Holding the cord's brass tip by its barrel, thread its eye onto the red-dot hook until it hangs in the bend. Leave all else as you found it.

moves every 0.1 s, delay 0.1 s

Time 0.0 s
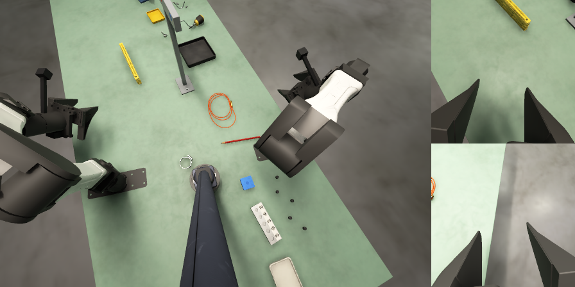C569 R565630358482576562568464564075 L390632338519580556593503464075 E487569

hold
E500490
E500467
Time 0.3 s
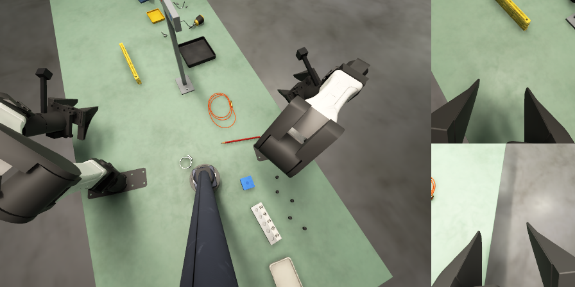C569 R565630358482576562568464564075 L390632338519580556593503464075 E487569

E500443
E500434
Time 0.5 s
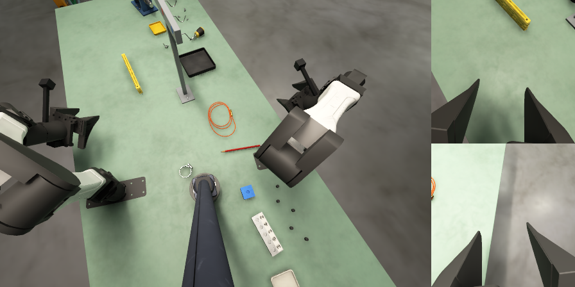C566 R565631357482576562568464564075 L390633338519580556593503464075 E487565

E500448
hold
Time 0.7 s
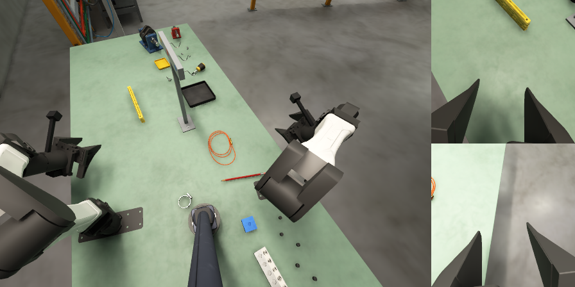C558 R563630351482576562568464564075 L388632332519580556593503464075 E487556

hold
hold
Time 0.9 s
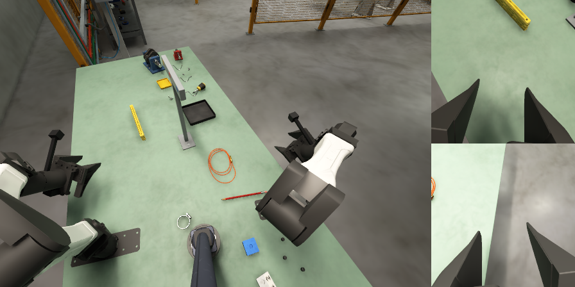C553 R567633353482576562568464564075 L393635332519580557593503465075 E487553

hold
hold
hold
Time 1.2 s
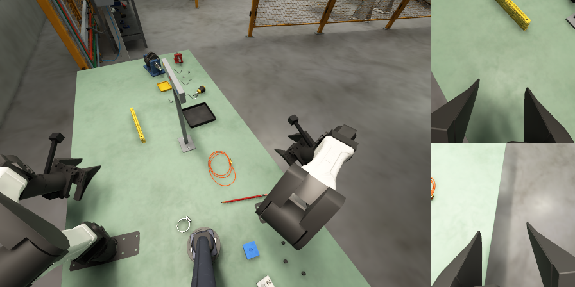C552 R567633352482576562568464564075 L393635332519580557593503465075 E487552

R490501498498491494496
R479502496496481488490
R469502494495471481500
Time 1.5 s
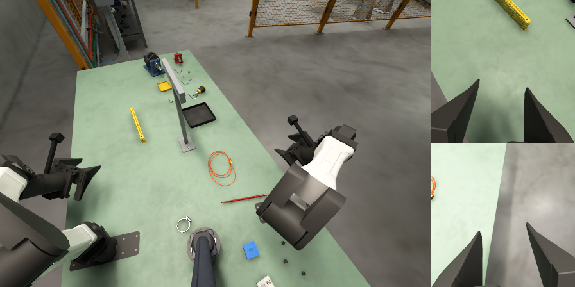C552 R565634352481578559561462570065 L393635332519580557593503465075 E487552

R465503493495465476493
R463505493496461474500
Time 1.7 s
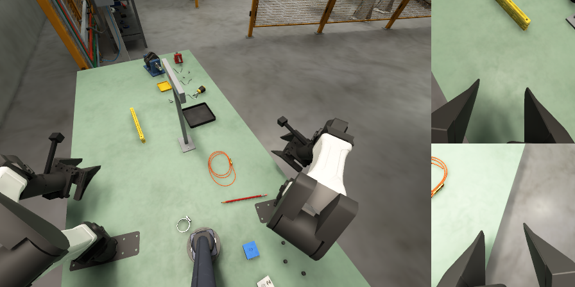C552 R560634351480582554547459579065 L393635332519580557593503465075 E487552

R464507492498459474494
R466508492500459474500
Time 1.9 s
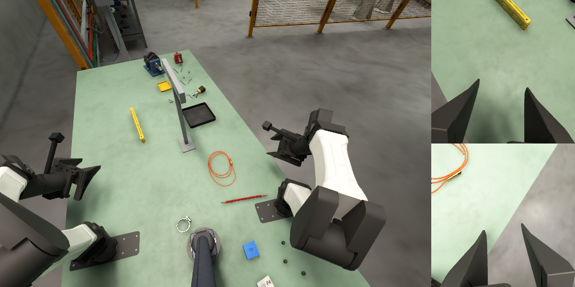C552 R553635350481586547517456588058 L393635332519580557593503465075 E487552

R467508493502459473493
R469507494505460474500
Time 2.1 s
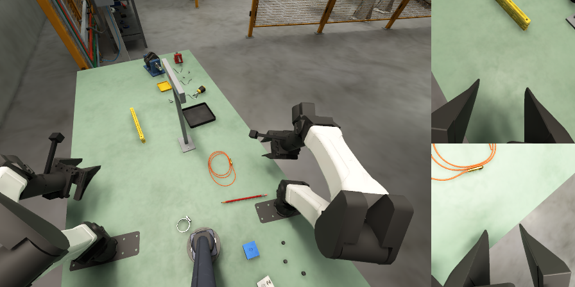C552 R546637349484590542485456588052 L393635332519580557593503465075 E487552

R470507495507460475493
R470508495508459475500
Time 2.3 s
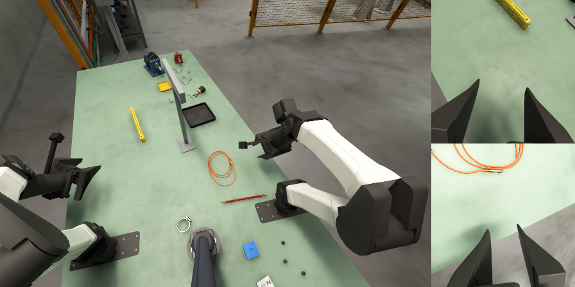C552 R539638348490591541454459579045 L393635332519580557593503465075 E487552

R471509496510459475494
R471511497512459476500
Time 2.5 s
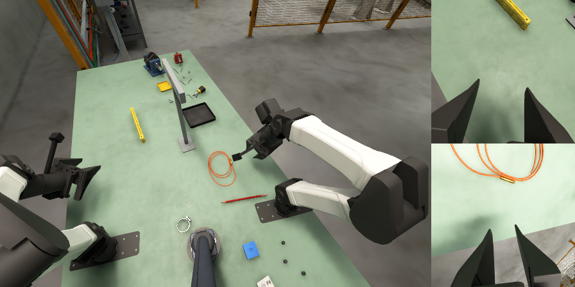C552 R533640347493590543429466561038 L393635332519580557593503465075 E487552

R472511498514460477494
R475512499514463480500
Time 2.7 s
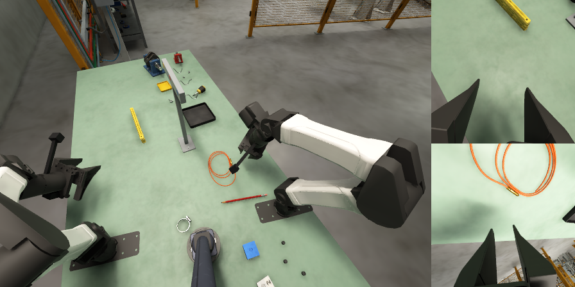C552 R528642346495587549410475536032 L393635332519580557593503465075 E487552

R480512498513468483500
R485511498511476487500
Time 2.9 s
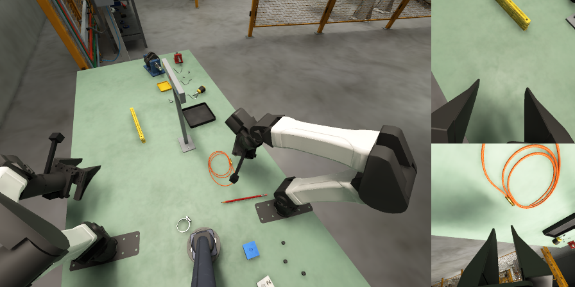C552 R522644346493583556401486509026 L393635332519580557593503465075 E487552

R490508499508483491500
R494504500505490495500
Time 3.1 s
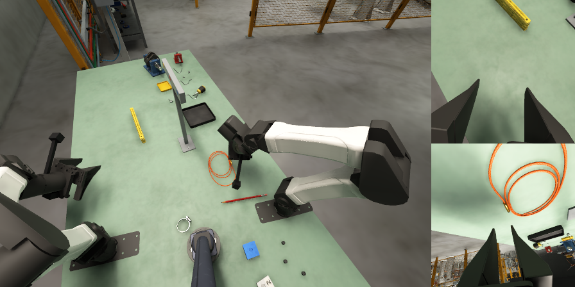C552 R519646345491579561401495491026 L393635332519580557593503465075 E487552

R498502500502496498497
R500501500501499499497
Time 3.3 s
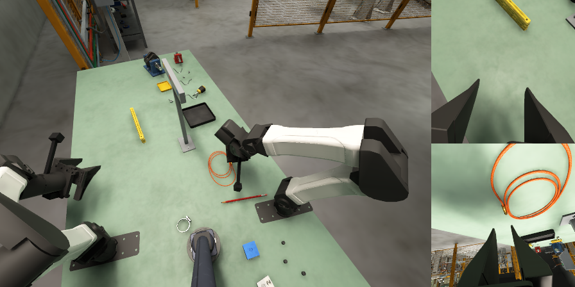C552 R518647345489577563401499483026 L393635332519580557593503465075 E487552

hold
R500501500500500500500
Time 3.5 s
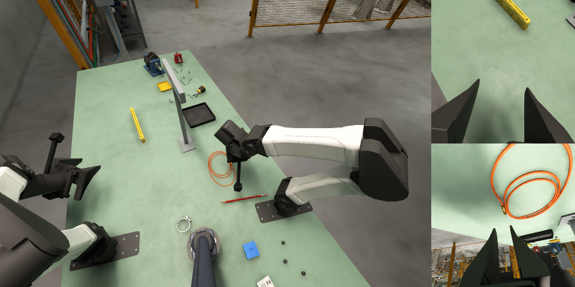C552 R518647345489576563402500482023 L393635332519580557593503465075 E487552

hold
R500502499
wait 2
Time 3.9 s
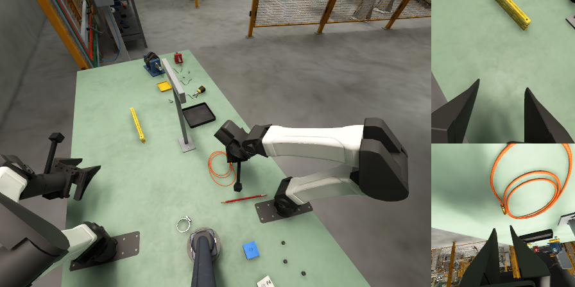C552 R517647345488576563402500482023 L393635332519580557593503465075 E487552

R498510501500499500497
R496518501499498499493
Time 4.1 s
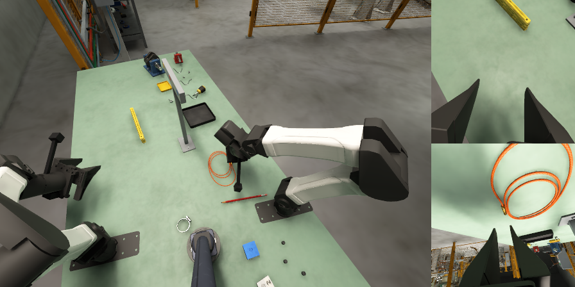C552 R518647345489576563402500483023 L393635332519580557593503465075 E487552

R497519501499499499500
R498513501
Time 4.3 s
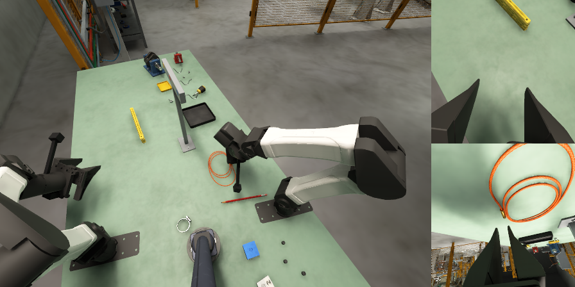C552 R517650346488577563402500482016 L393635332519580557593503465075 E487552

R499509500
R499508500
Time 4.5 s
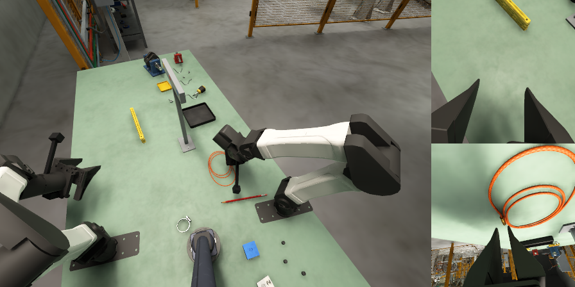C552 R516653346488577563402500482016 L393635332519580557593503465075 E487552

hold
R501503500
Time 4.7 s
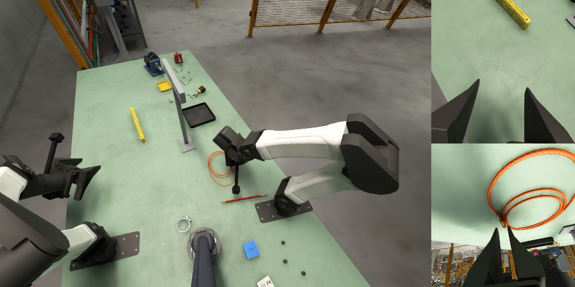C552 R516655346488577563402500481016 L393635332519580557593503465075 E487552

hold
hold
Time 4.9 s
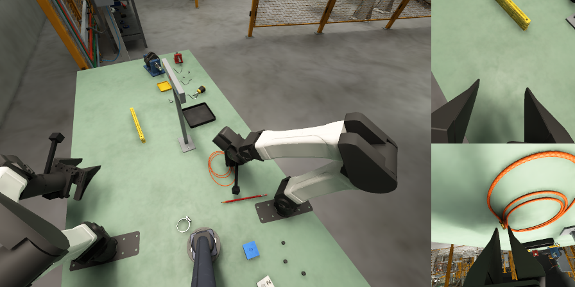C552 R516655346488577563402500481016 L393635332519580557593503465075 E487552

R500501500500500500494
R500503500
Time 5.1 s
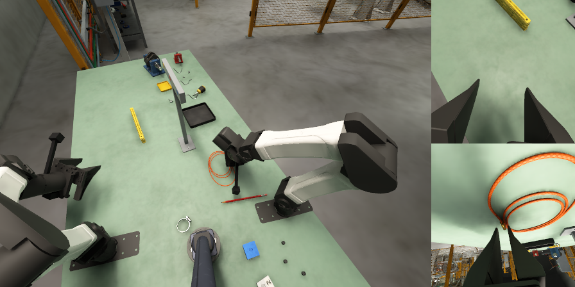C552 R516655346488577563402500481010 L393635332519580557593503465075 E487552

R500504500
R501505500
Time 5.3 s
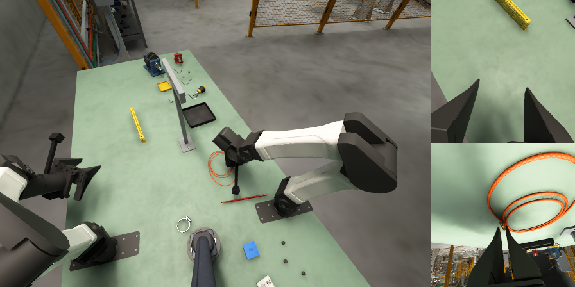C552 R516656346488577563402500481010 L393635332519580557593503465075 E487552

R501503500
hold
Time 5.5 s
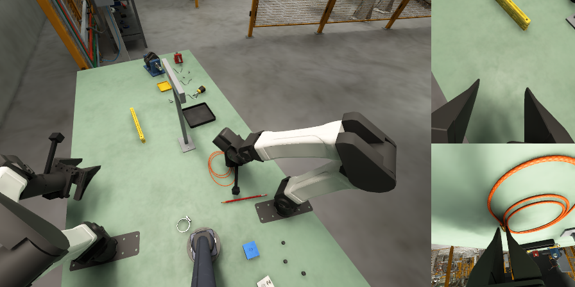C552 R516656346488577563402500481010 L393635332519580557593503465075 E487552

R501502500500500500490
hold
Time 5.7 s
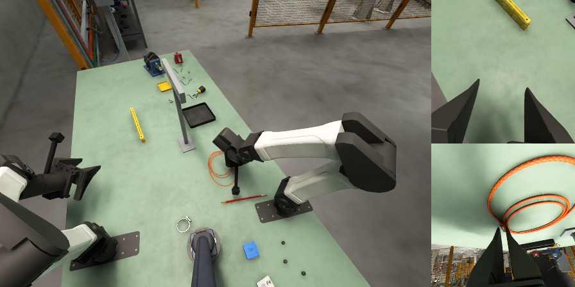C552 R516656346488577563402500481008 L393635332519580557593503465075 E487552

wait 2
R501500499
R501492499
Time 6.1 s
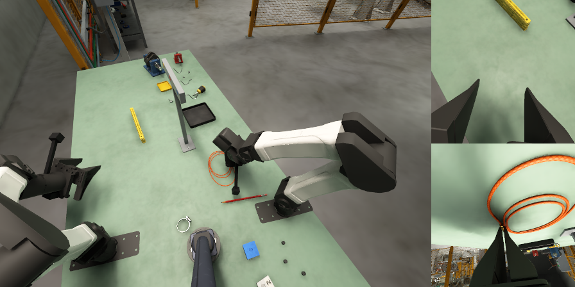C552 R516656346488577563402500481005 L393635332519580557593503465075 E487552

R501482499
R499470500
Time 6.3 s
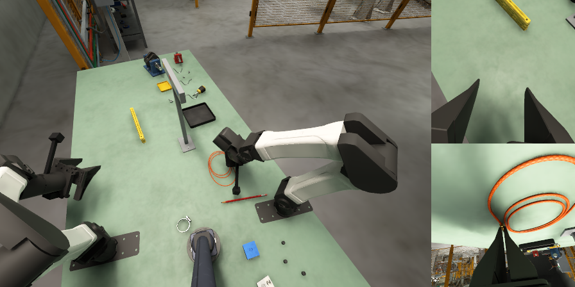C552 R517653346488577563402501481005 L393635332519580557593503465075 E487552

R499465500
R499475500
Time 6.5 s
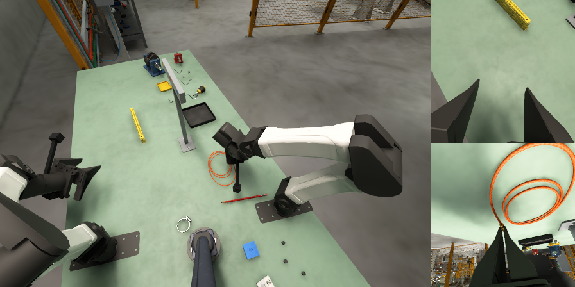C552 R516648346488577563402500481005 L393635332519580557593503465075 E487552

R500489500
hold
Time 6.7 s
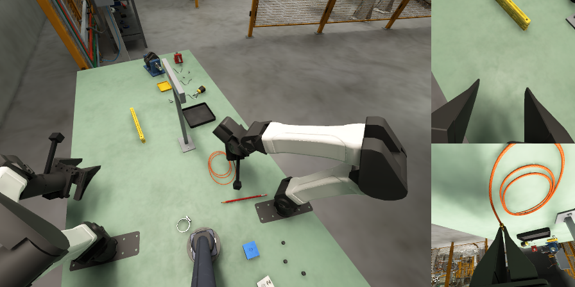C552 R516644346488577563402500481005 L393635332519580557593503465075 E487552

hold
R497489501506494501500
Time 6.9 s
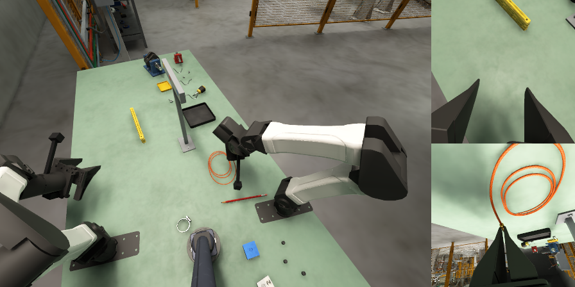C552 R517644346488577563402500481005 L393635332519580557593503465075 E487552

R496480503512487502500
R495470506518481503500
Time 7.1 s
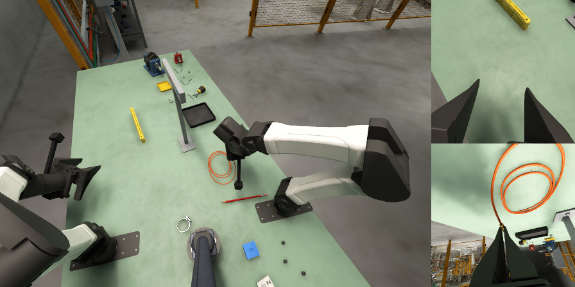C552 R516642346485574565403501476005 L393635332519580557593503465075 E487552

R495465509522476503500
R492460513524474503500
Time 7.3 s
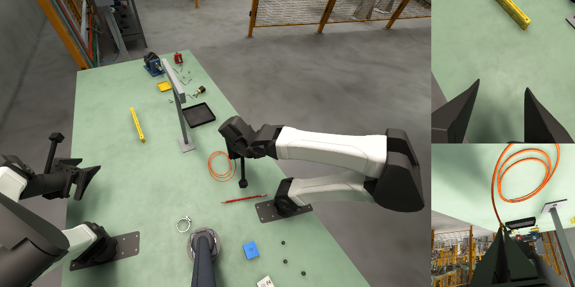C552 R515635347474564572407503463005 L393635332519580557593503465075 E487552

R488458516524472503500
R485456520523473503500
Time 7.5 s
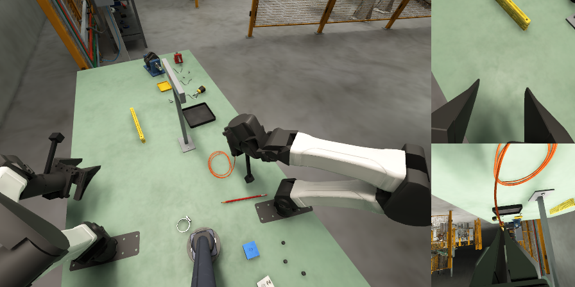C552 R513627350459551575415509448005 L393635332519580557593503465075 E487552

R483454523523473504500
R482451526524473504500
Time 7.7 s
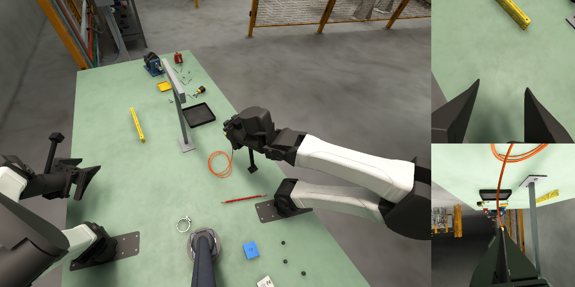C552 R511618355444538573426517435004 L393635332519580557593503465075 E487552

R481447528524473504500
R478444530525473504500
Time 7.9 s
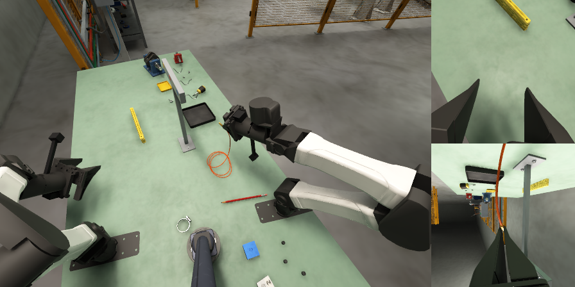C552 R507610360430526567439526425004 L393635332519580557593503465075 E487552

R476443532525473505500
R475446533525474504500
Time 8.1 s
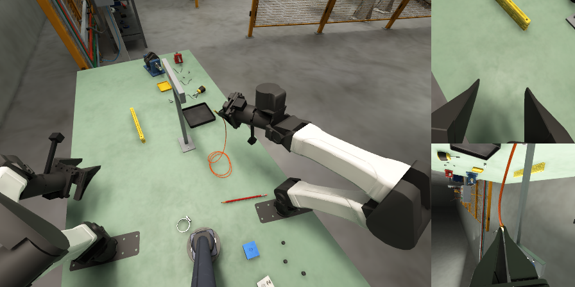C552 R501596367415510552456541420004 L393635332519580557593503465075 E487552

R474449533524475504500
R474456529522477503500
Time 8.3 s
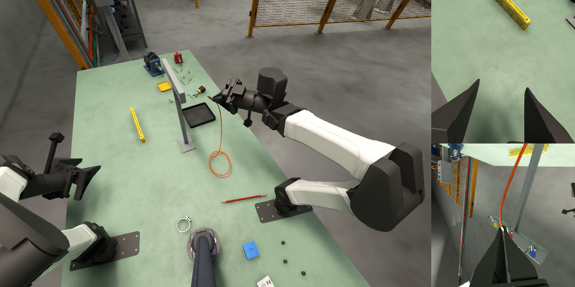C552 R497589372409503541466550421004 L393635332519580557593503465075 E487552

R475465523519479503500
R478477514514484502500
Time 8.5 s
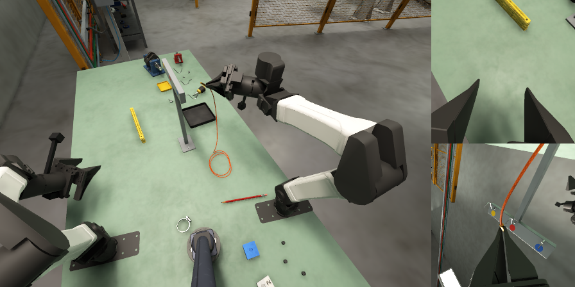C552 R492580377403496526477561424004 L393635332519580557593503465075 E487552

R482486507510489501500
R490493503
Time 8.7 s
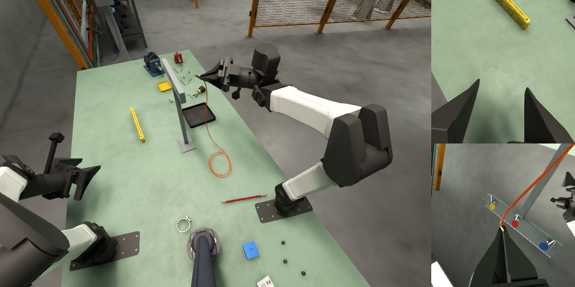C552 R488576379401493515484567428004 L393635332519580557593503465075 E487552

hold
hold
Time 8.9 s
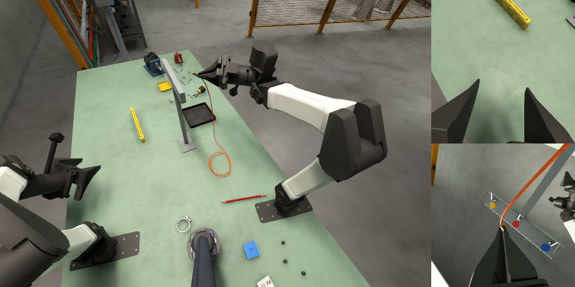C552 R486575380401492512486569429004 L393635332519580557593503465075 E487552

hold
hold
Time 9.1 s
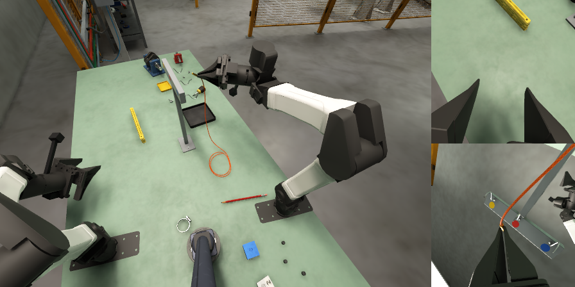C552 R486575380401492512486569429004 L393635332519580557593503465075 E487552

hold
hold
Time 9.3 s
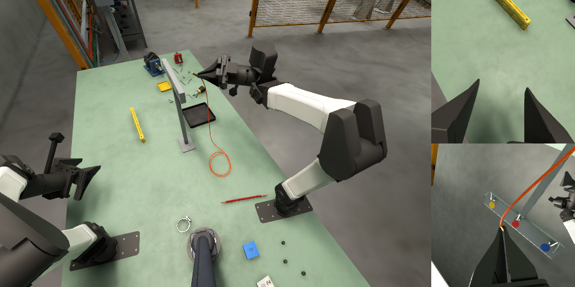C552 R486575380401492512486569429004 L393635332519580557593503465075 E487552

hold
hold
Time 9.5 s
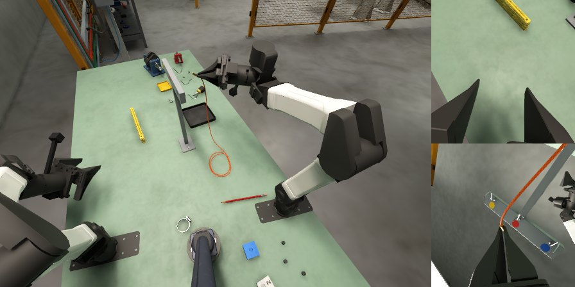C552 R486575380401492512486569429004 L393635332519580557593503465075 E487552

hold
hold
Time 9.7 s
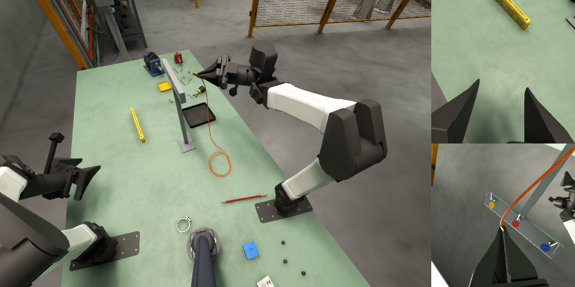C552 R486575380401492512486569429004 L393635332519580557593503465075 E487552

hold
hold
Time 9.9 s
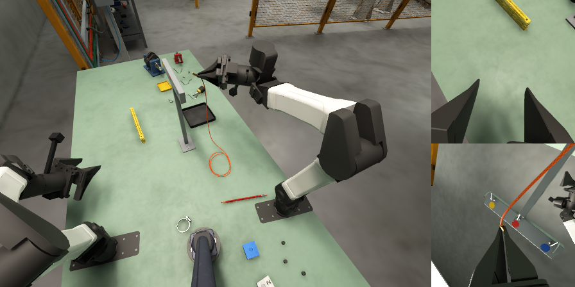C552 R486575380401492512486569429004 L393635332519580557593503465075 E487552

hold
hold
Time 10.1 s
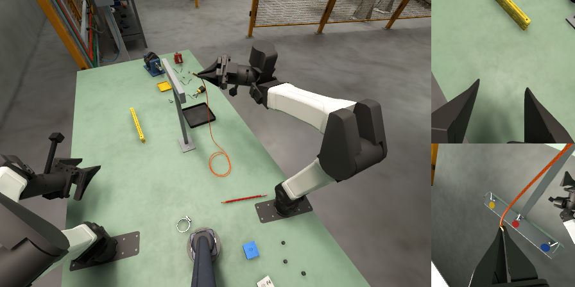C552 R486575380401492512486569429004 L393635332519580557593503465075 E487552

hold
hold
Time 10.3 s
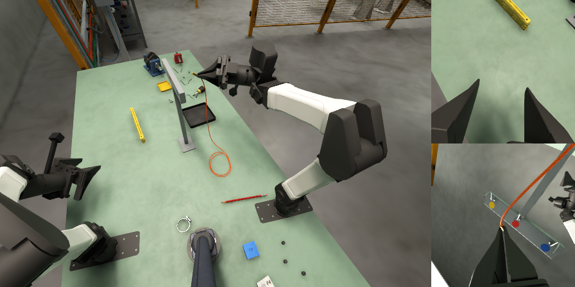C552 R486575380401492512486569429004 L393635332519580557593503465075 E487552

R497499498506500501500
R495500495510500501500
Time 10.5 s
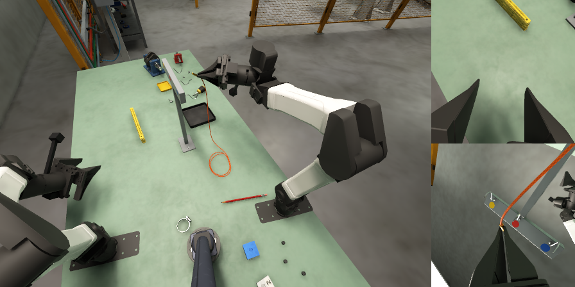C552 R486575380401492512486570430004 L393635332519580557593503465075 E487552

R495505496
R496508498
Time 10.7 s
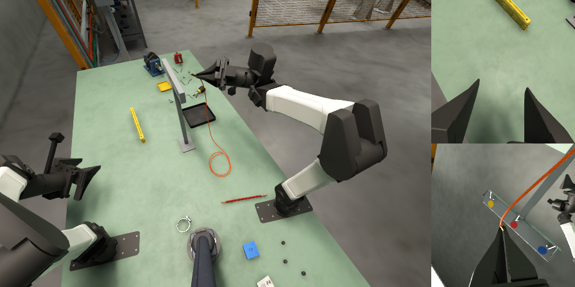C552 R485576379401490511485574435004 L393635332519580557593503465075 E487552

R496507499
R496506499
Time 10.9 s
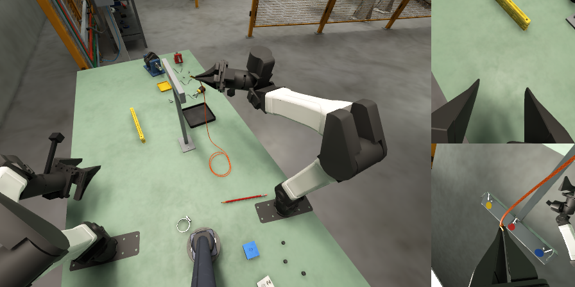C552 R484577378401490512485575435004 L393635332519580557593503465075 E487552

hold
hold
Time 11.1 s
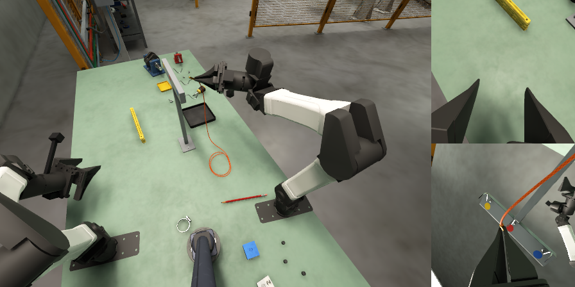C552 R484578378401490511485575436004 L393635332519580557593503465075 E487552

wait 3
R498503500
R497504499
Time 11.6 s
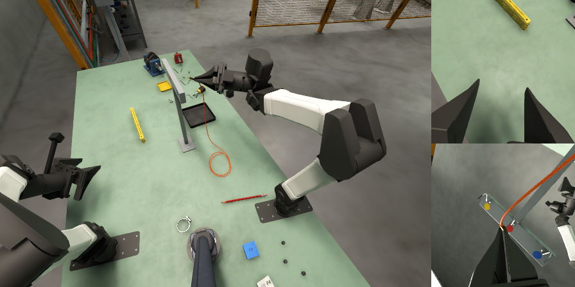C552 R484578378401490511485575436004 L393635332519580557593503465075 E487552

R497505499
R498505499
